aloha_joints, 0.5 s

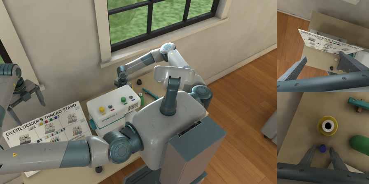R joints 89 24 -115 92 -91 65 -41, 619 -116 22, -1 0 -100, -94 -33 1, 54. L joints 145 70 -125 106 -69 102 -122, 483 480 398, 0 0 -100, 41 -91 0, 128. Torso joints 671. Base. Camera -308 422 1204, 56 -41 -72, -57 -82 3
[2.531, 1.214, -2.184, 1.854, -1.204, 1.773, -2.136, 1.00, 1.559, 0.421, -2.007, 1.602, -1.594, 1.129, -0.719, 0.42, 0.671, 0.000, 0.000, 0.000]

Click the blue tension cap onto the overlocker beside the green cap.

[2.531, 1.213, -2.184, 1.854, -1.204, 1.773, -2.136, 1.00, 1.552, 0.420, -2.009, 1.597, -1.601, 1.124, -0.719, 0.16, 0.671, 0.000, 0.000, 0.000]
